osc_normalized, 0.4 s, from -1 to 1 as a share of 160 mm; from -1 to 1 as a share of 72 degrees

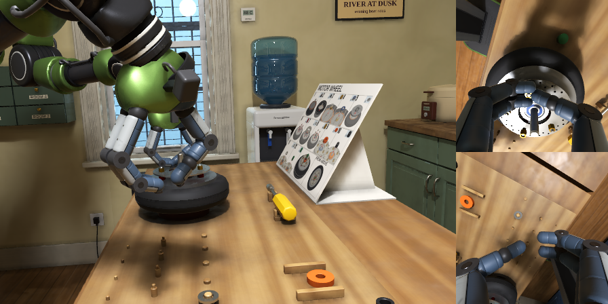R 445 -381 169, 0 0 -100, -85 -52 0, 16, tips 0 -17 130, 12 16 131, -12 16 131. L 423 25 104, -2 0 -100, 93 35 -2, 0, tips 0 8 127, 12 -4 128, -12 -5 129. Base. Camera 486 -800 284, 7 98 -18, 100 -8 -4

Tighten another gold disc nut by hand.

[0.000, 0.000, 0.000, 0.000, 0.000, 0.000, 0.74, 0.000, 0.000, 0.000, 0.000, 0.000, 0.000, 0.000, 0.000, 0.000, 0.004, -0.011, 0.001, -0.002, -0.007, -0.346, 1.00, 0.000, 0.000, 0.000, 0.000, 0.000, 0.000, 0.000, 0.000, 0.000, 0.000, 0.000, 0.000]
